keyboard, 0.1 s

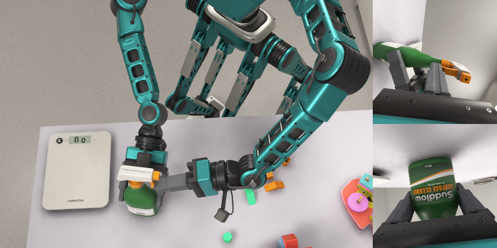R -150 1159 457, -16 48 -86, 98 1 -18, 82. L -94 1066 452, -98 21 -5, -21 -98 -1, 0. Camera 1223, -3 87 50, 100 3 0

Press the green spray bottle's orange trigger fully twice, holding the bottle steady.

R> a1 x17 L> d12 s1 z40
